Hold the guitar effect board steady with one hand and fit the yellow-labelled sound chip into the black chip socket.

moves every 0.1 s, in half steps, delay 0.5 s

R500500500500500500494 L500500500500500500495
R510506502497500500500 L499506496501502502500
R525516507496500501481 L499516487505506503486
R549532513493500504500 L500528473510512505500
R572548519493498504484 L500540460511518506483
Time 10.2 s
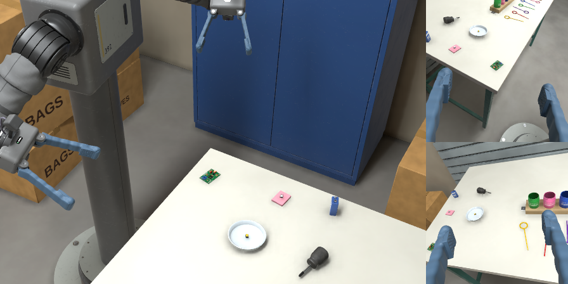C540 R437705462589543484478510403124e341742508 L507712598492552415401503511124e497729719

R595560527494496505500 L501552449508522509500
R610568532501494507483 L500560439506526510488
R621570535505494509500 L499564432501526510500
R626570536509492513483 L499562429498526510488
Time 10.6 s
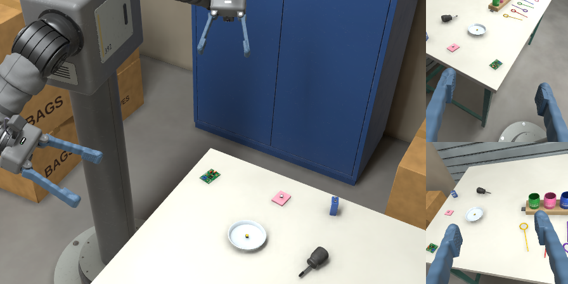C540 R440707463589543483478508403105e342743508 L506714596489554416401501513110e499729717

R628570537512490516500e564480424 L498562428494526508500
R629570536513488521483e574470412 L500560426492524507489
R629570536513486524500 L500562426490524506500
R628570535512484526483 L498562428488522505487
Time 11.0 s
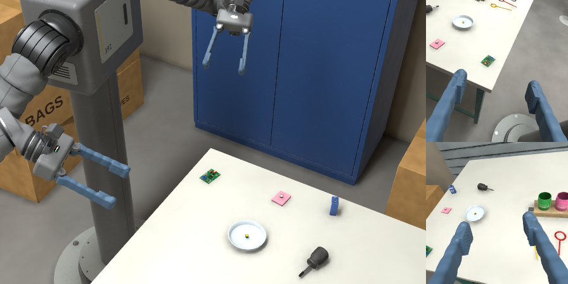C540 R457717467587546486481506402073e347745504 L506724587475556421404495527086e505732706

R621568533509486529500 L498562428488522505500
R613566529506486532500e614436414 L500560426487520503500
R603562524502488533500e624442429 L500560426487518503500
R598560521499488535500e634456447 L498562428486518502500
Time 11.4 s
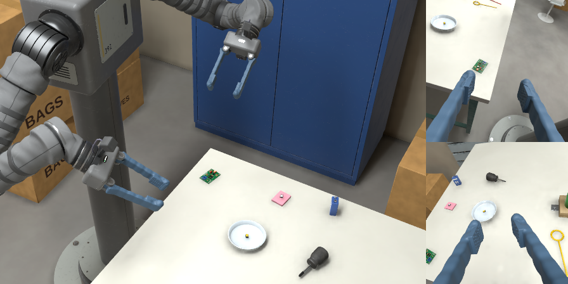C540 R479729473583556495486511402041e358740490 L506734575460551424409492542063e507738694

R594564519496490538500e647468465 L495562430487516501500
R594568519493488543500e662476482 L493562431487516501500
R591572519490488546500 L495562436489514499500
R585576519485488550500e670464503 L493562443489512499500
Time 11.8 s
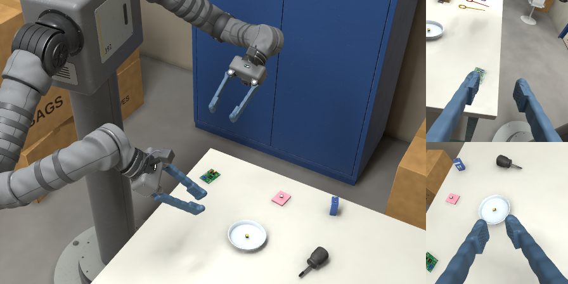C540 R499740478572570504493514401025e377730475 L506744562449545426416492554050e507743682

R568570515484490548500e648450506 L493554453490510498500
R549558508484494540500e616444505 L491546463
R528540502487496527500e576456505 L495530476496504498500
R513522499492498515500 L497518487
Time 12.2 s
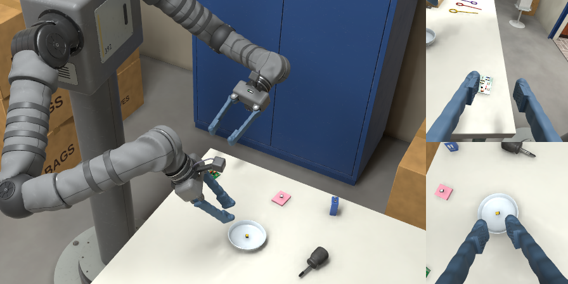C540 R515752482553585507496510401025e402726471 L505755551441538429422496562050e506746670

hold
hold
hold
L500500500
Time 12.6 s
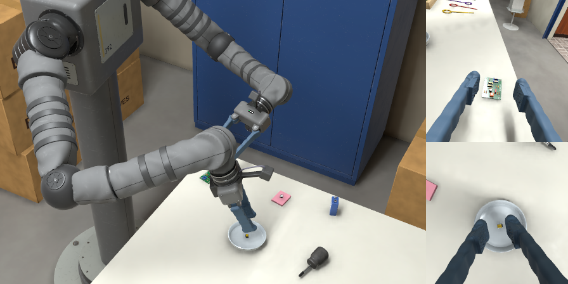C540 R524762483530595501500501400025e424718471 L504763544438535430425499566050e505748662

R499502498 L499502498
R499516498e496498498 L492510491
R502530499e495498497 L484520482
R502542499e494504500 L483530480500498500500
R502546499500502500500 L486536483
R500536500 L491530492
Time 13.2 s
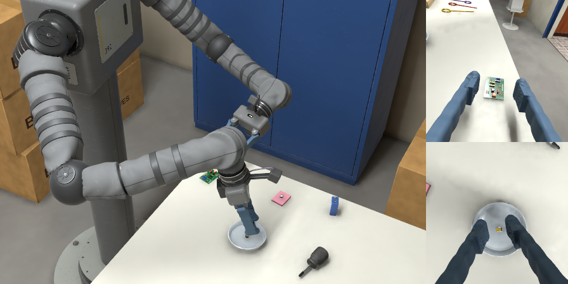C540 R525763483527596500500500400025e426717472 L504764543438536430425500567050e505748662

R501522502 L496520495
R500512500 L499512498
hold
R500504500 L500504500
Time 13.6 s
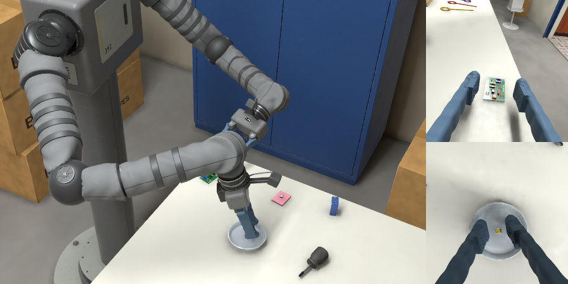C540 R525768483527596500500500400025e425717472 L501767541438536430425500566050e503750660

R500502500500500500497
hold
hold
R500502500500500500496
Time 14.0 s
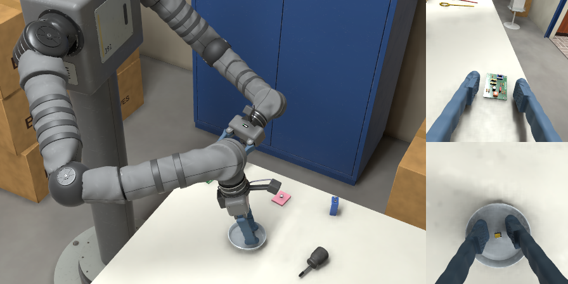C540 R525772483527596500499500400025e425718472 L501770540438535430425500566050e502750659

R500502500500500500509
hold
hold
R500500500 L500502500500500500487
R500498500
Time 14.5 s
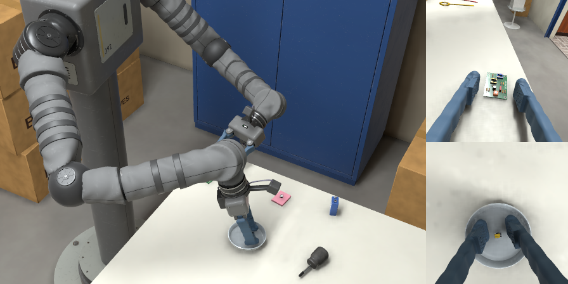C540 R525772483527596500499500400021e425718472 L501771540438536430425500566050e502750659

hold
R500498500500500500490
R500500500500500500483 L498502501500500500496
hold
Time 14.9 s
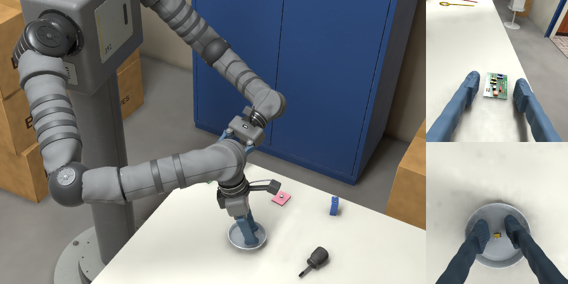C540 R525772483527596500499500400023e425718472 L501771540438536430425500566050e502750659

R500500500
hold
hold
L500500500500500500495
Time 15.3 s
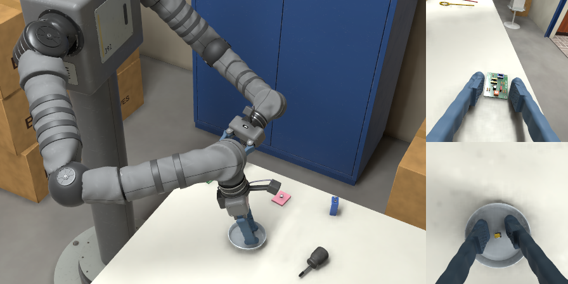C540 R525772483527596500499500400023e425718472 L501771540438536430425500566034e502750659

R500500500500500500497
L500502500
hold
hold
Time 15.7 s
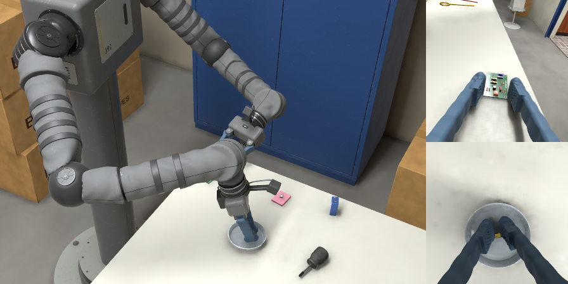C540 R525772483527596500499500400009e425718472 L501771540438535430425500566034e502751659

R500494500
R500488500500502500500
R498476504500514500500
R494468511500530500500e502482493
R486464523500548500500e501472489
R478464532500560500500e504462486
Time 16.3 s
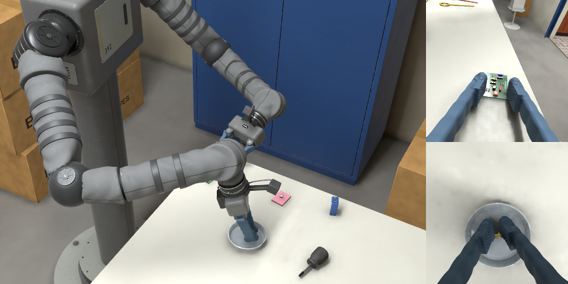C540 R525772483527596500499500400008e425718472 L501771540438535430425500566030e502751659

R470472542500566500500e508458488
R468476546500568500500e513456491
R465480549500570500500e520456493
R465484551501570502500e527456498
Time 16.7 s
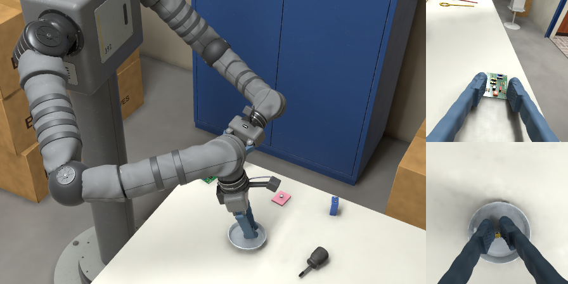C540 R524768484527596497489500401008e425716471 L501771540438535430425500566030e502751659

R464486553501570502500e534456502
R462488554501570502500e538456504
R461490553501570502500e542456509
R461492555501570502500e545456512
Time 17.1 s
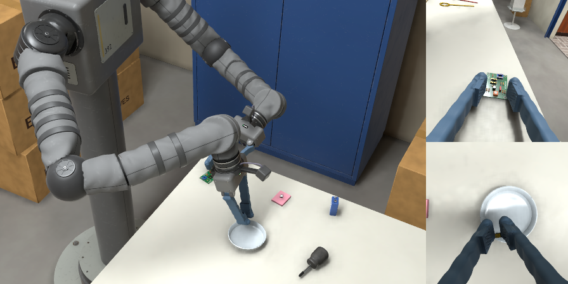C540 R520763491525596487454500411008e427709469 L501771540438535430425500566030e502751659

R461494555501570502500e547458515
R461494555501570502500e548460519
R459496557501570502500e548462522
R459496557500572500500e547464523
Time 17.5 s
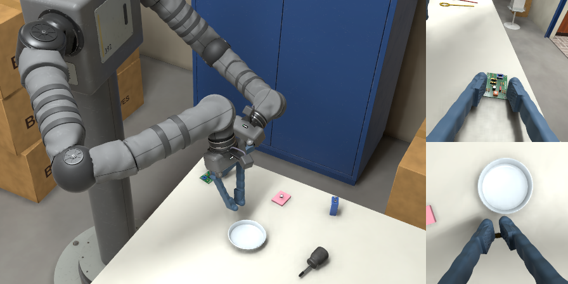C540 R514761500518596479422500437008e432702470 L501771540438535430425500566030e502751659

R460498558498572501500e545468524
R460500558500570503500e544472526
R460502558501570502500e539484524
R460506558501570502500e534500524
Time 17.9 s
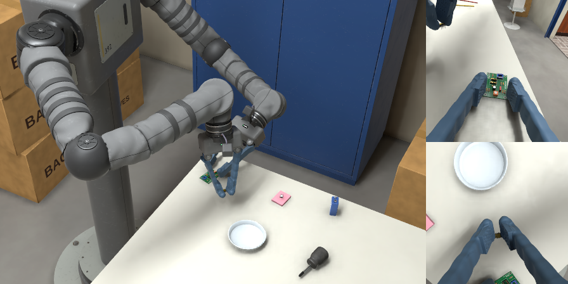C540 R507760509508596474404500472008e440695472 L501771540438535430425500566030e502751659

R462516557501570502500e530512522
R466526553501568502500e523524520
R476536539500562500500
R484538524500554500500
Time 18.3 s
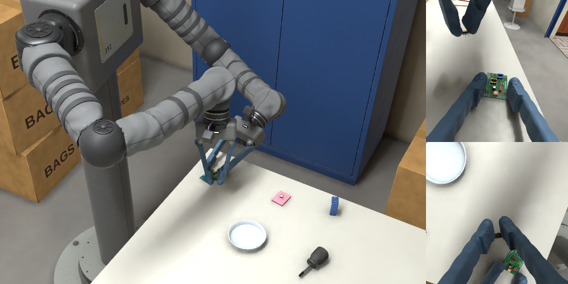C540 R501760519497596472401500513008e447690476 L501771540438535430425500566030e502751659

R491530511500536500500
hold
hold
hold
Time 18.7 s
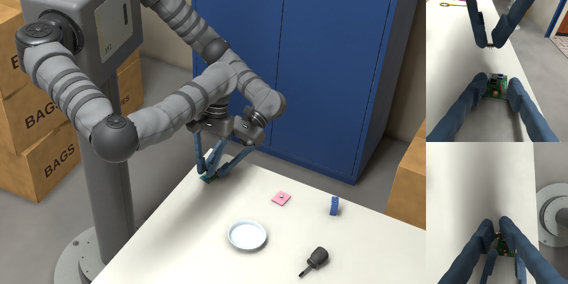C540 R495762528486596476414500551008e451693480 L501771540438535430425500566030e502751659

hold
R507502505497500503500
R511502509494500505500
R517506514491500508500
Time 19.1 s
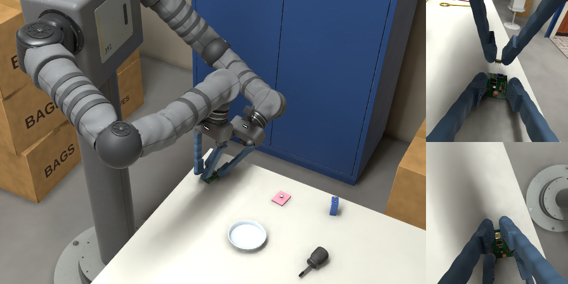C540 R493767531482596479425500567008e451697480 L501771540438535430425500566030e502751659

R519508516489498509500
R516512512488498510500
R512514511489498509500
R505514506
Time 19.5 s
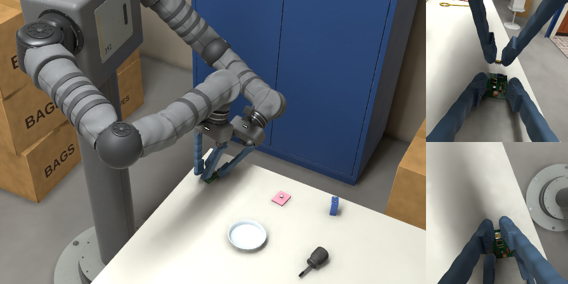C540 R494767531480596478426500567008e453697481 L501771540438535430425500566030e502751659

R503512503
hold
hold
hold
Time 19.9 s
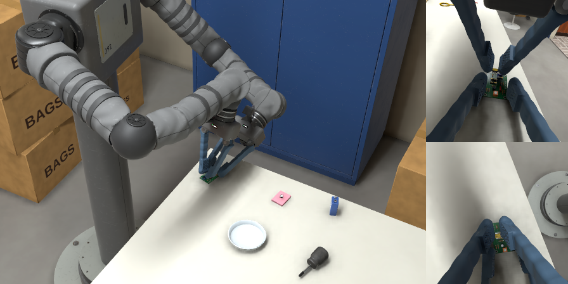C540 R496769533475593472425500566008e460696488 L501771540438535430425500566030e502751659

hold
hold
R500502500
hold
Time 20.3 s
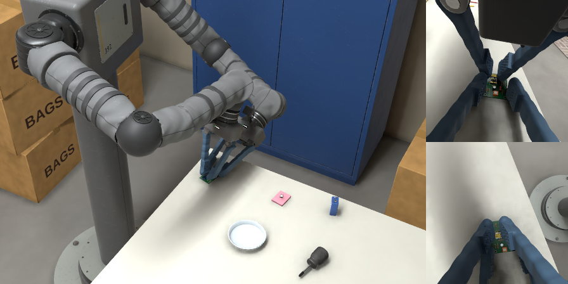C540 R497770534474592471425500566008e461697489 L501771540438535430425500566030e502751659

hold
hold
hold
R497502500
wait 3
R500502500
R500504500
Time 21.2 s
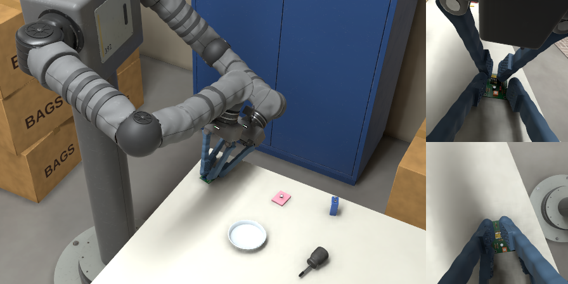C540 R497771534474592471425500566008e461697489 L501771540438535430425500566030e502751659

R500506500
hold
R500504500
hold
hold
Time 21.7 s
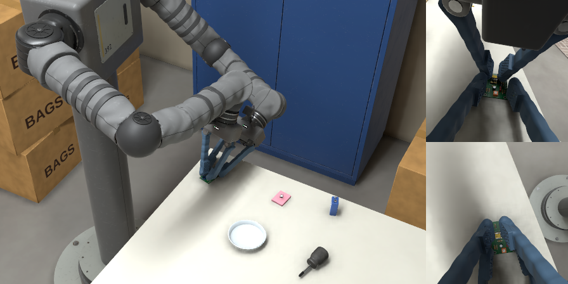C540 R496771534474592471425500566008e461697489 L501771540438535430425500566030e502751659

hold
R500500500500500500507
hold
hold
hold
